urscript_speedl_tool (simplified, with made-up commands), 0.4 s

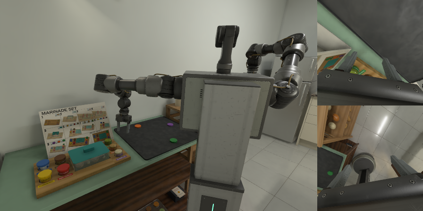R 684 223 1176, 0 100 0, 98 0 -22, 110. L -252 542 1079, -5 99 -14, 93 0 -36, 71. Base. Camera 1402, 1 30 95, 100 -3 0

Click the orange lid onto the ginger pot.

right: speedl(in_tool([0.000, 0.000, 0.000, 0.00, 0.00, 0.00]), a=5)
right: rq_move(0)
left: speedl(in_tool([0.241, -0.007, -0.008, 0.00, 0.14, -0.04]), a=5)
left: rq_move(91)
set_base([0.000, 0.000, 0.000])
